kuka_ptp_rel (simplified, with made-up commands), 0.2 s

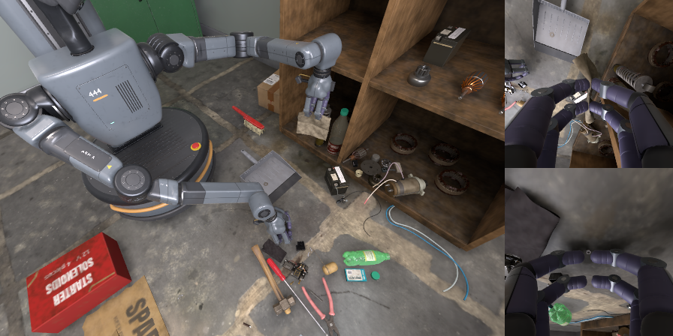R joints 57 -13 -101 41 60 -44 -68, 683 237 10, 26 26 -93, -71 70 0, 8, tips 22 -15 153, 22 12 153, -22 13 152, -22 -13 153. L joints -6 74 18 108 77 -105 -59, 513 582 372, 0 0 -100, -31 95 0, 0, tips 22 10 173, 22 -7 171, -22 -8 172, -22 9 172. Torso joints 16. Camera 932 -77 1019, -49 36 -80, 67 73 -9

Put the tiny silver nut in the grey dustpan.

R: PTP_REL {A1 -0.34, A2 -0.48, A3 -0.04, A4 -1.04, A5 0.17, A6 0.37, A7 -0.51}
R: GRIP(3.7)
R: SET_thumb({thumb_x 0.0, thumb_y -2.8, thumb_z 2.6})
R: SET_index({index_x 0.0, index_y 3.8, index_z 4.4})
R: SET_middle({middle_x 0.0, middle_y 4.0, middle_z 3.6})
R: SET_ring({ring_x 0.0, ring_y -3.9, ring_z 3.6})
